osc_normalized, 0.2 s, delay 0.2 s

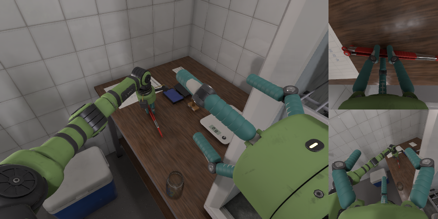R 357 105 518, 19 98 -12, 96 -15 25, 102. L 534 585 23, 20 8 -98, 30 -95 -1, 20. Camera 211 -10 665, 41 60 -69, 83 -55 1

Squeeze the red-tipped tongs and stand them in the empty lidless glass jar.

[0.000, 0.000, 0.000, 0.000, 0.000, 0.000, -1.00, -0.018, -0.048, 0.151, -0.082, -0.047, -0.207, 1.00]
